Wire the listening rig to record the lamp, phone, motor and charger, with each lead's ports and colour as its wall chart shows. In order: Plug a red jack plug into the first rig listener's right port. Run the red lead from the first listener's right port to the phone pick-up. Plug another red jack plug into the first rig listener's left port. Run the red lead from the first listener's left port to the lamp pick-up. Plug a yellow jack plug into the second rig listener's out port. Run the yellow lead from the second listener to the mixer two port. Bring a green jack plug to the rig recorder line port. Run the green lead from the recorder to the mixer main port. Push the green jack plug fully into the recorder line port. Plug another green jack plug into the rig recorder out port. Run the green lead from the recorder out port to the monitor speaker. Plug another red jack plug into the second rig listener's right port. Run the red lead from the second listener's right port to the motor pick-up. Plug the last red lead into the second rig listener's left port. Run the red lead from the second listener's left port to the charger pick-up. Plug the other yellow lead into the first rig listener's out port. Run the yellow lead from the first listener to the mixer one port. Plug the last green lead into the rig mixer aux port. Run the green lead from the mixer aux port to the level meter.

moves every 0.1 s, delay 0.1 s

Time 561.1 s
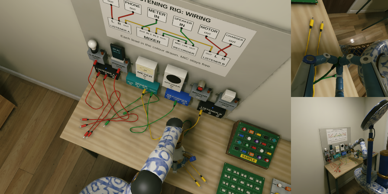C568 R539795279511578438407486466007t500486632i507504630m488507632e503702257

R501458511491481486500t500510493i494497497m512489488
R500456512490478484500
R501455512489476483500
R501456511489476483500
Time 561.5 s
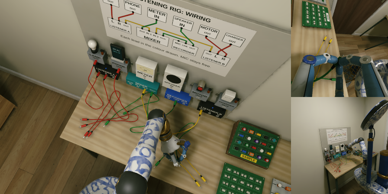C568 R541776284545564438420499440007t500486632i506503629m488506632e492696256

R501457512489476482500t500510492i496498498
R501457511489476481500
R501458510489476482500i497498499m513489487
R502459510489475482500
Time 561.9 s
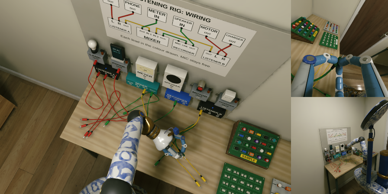C568 R543756289580538453447505415006t500486632i505503629m488506632e481691251

R502460510489475482500i498498501
R502459509490476482500
R503459509490476482500
R504458509490476482500
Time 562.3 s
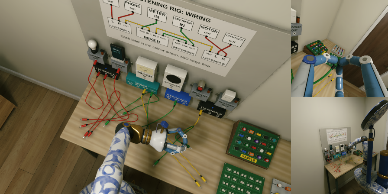C568 R544737295598509482482501402006t500486632i505503629m488506632e470688240

R504457509489475482500t500511491i499499501m513488486
R504455509489475482500
R504453510490475482500e468503468
R505451511490475482500
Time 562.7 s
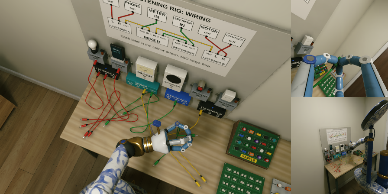C568 R546717300596482520517485403006t500486632i506503630m488506632e459687225

R505448512489475482500
R506446512490477483500
R507444512490478485500i500500501
R507447511492483489500
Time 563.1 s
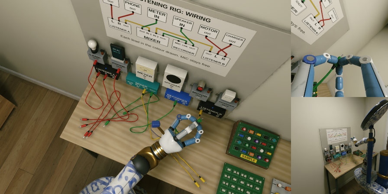C568 R548693308576465555543463418007t500486632i506503630m488506632e450688215

R507451509495490493500
R506455510498494496500
R505460510
R504464509
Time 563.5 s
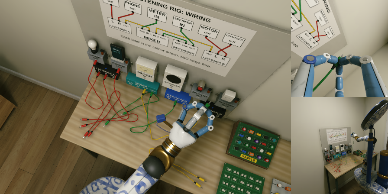C568 R550672313564463567550453427007t500487632i506503630m488506632e452688213

R503468508
R502472507
R502476506500500499500t499509493i500500502m511489489
R502478506t499507494i501501502m509491491
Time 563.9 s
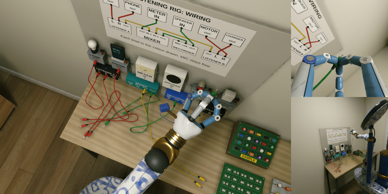C568 R552659316564463568550454427007t500486632i507503630m488506632e455688215

R502480505t499508494
R501483504m510491490
R501486504
R501487503
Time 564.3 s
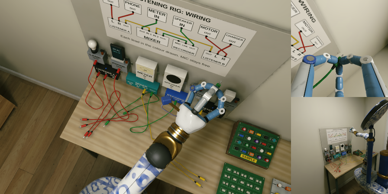C568 R552651318564463568550453427008t500486632i508504632m488506632e457687217

R501488502
R501489502
R501489503
R501492503
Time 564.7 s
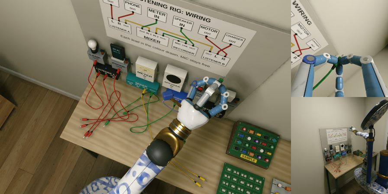C568 R553646320564463568550453427008t500486632i508504632m488506632e458687219

R500496501
hold
hold
hold
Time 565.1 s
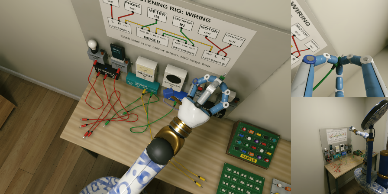C568 R553644320564463568550453427008t500486632i508504632m488506632e459687220

hold
hold
hold
hold
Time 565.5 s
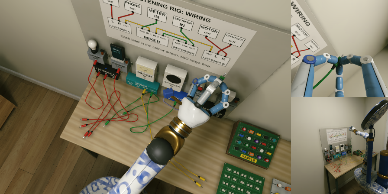C568 R553644320563462568550453427008t500486632i508504632m488506632e459687220

hold
hold
hold
hold
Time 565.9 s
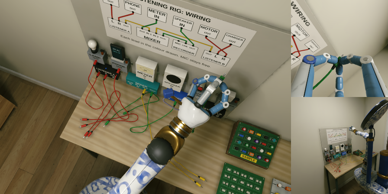C568 R553644320563462568550453427008t500486632i508504632m488506632e459687220

hold
hold
hold
hold
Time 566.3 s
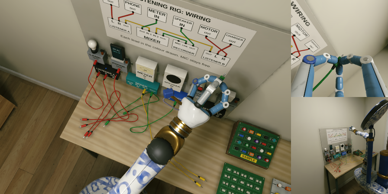C568 R553644320563462568550453427008t500486632i508504632m488506632e459687220

hold
hold
hold
hold
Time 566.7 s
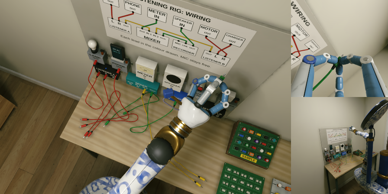C568 R553644320563462568550453427008t500486632i508504632m488506632e459687220

hold
hold
hold
hold
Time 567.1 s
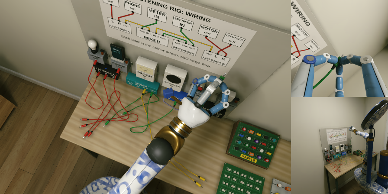C568 R553644320563462568550453427008t500486632i508504632m488506632e459687220

Ri500499500m509491491
hold
hold
hold
